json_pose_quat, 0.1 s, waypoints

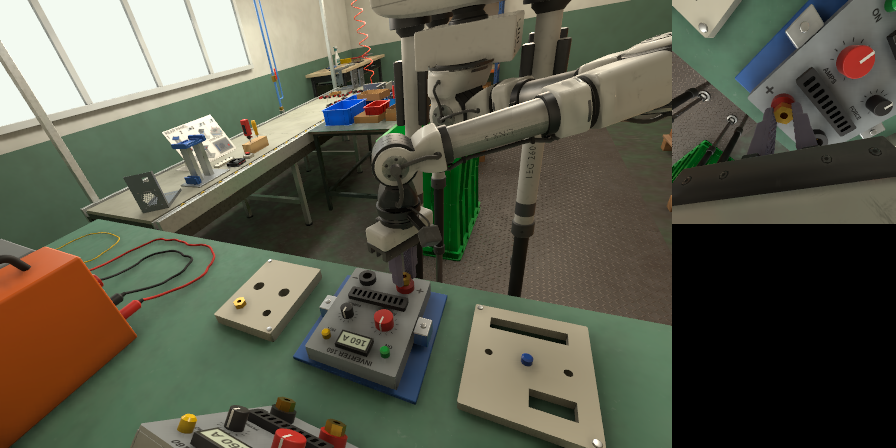R 605 -16 72, 0 0 -100, 90 -43 0, 21. Camera 1027 161 468, -70 -51 -50, -49 85 -17
{"arm": {"position": [0.605, -0.016, 0.072], "rotation": [0.000, -0.845, -0.534, 0.001], "gripper": 0.021}}

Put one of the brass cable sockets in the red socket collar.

{"arm": {"position": [0.605, -0.016, 0.071], "rotation": [0.000, -0.845, -0.535, 0.002], "gripper": 0.000}}
